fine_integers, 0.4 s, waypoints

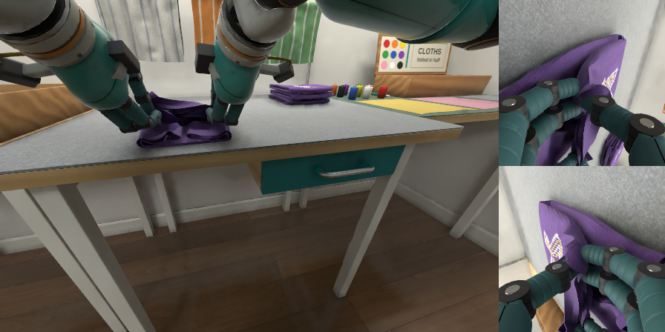R 521 -54 830, 80 15 -58, -59 0 -81, 0, tips 0 -7 145, 12 7 144, -12 5 146. L 522 61 831, 80 -16 -57, 58 1 81, 0, tips 0 5 145, 12 -9 145, -12 -7 147. Base. Head -15 28. Camera 178 -24 890, 85 -23 -47, -26 -97 0
52062,-5433,83019,-16761,15467,-6988,0,0,-740,14482,1151,708,14367,-1152,531,14635,52164,6120,83110,16648,15452,6977,0,0,514,14530,1152,-913,14505,-1151,-668,14681,0,0,0,-2634,4894

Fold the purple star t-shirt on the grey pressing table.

52049,-5417,83252,-16756,15470,-6998,2344,0,-2365,14576,1152,2247,14680,-1152,2269,14633,52158,6120,83327,16643,15454,6984,2353,0,2383,14603,1151,-2322,14700,-1151,-2285,14662,-18,0,0,-2628,4891
